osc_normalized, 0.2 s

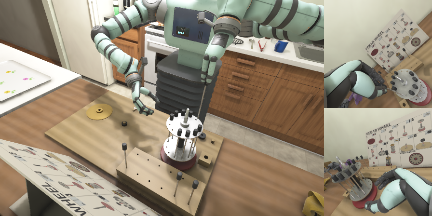R 473 43 144, -15 88 -45, 98 8 -18, 40, tips 13 13 105, 18 66 105, 3 66 105. L 482 205 319, 0 1 -100, -100 -9 0, 7, tips 12 -28 105, 18 -47 105, 3 -49 105. Base. Camera 914 286 541, -71 -34 -62, -48 87 7

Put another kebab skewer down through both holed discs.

[0.000, 0.000, 0.000, 0.000, 0.000, 0.000, 0.00, 0.000, 0.000, 0.000, 0.000, 0.000, 0.000, 0.000, 0.000, 0.000, 0.005, -0.004, -0.022, -0.020, 0.025, 0.000, 1.00, 0.000, 0.000, 0.000, 0.000, 0.000, 0.000, 0.000, 0.000, 0.000, 0.000, 0.000, 0.000]
